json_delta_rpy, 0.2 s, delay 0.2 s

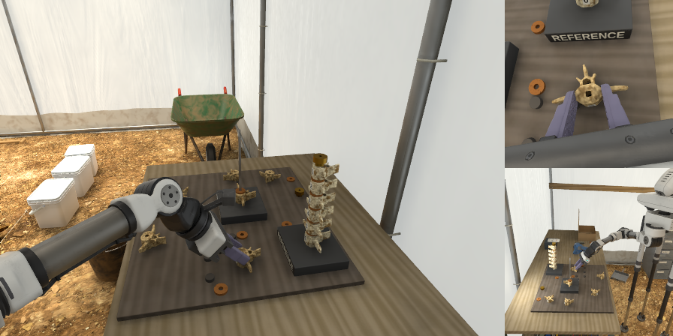R 644 -354 45, 60 -25 -76, -38 -93 0, 34. Base. Camera 293 -732 502, 64 62 -45, 70 -72 0

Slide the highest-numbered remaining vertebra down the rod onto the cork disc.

{"arm": {"position": {"x": 1.5, "y": 0.7, "z": 15.5}, "grip": 0.21}}
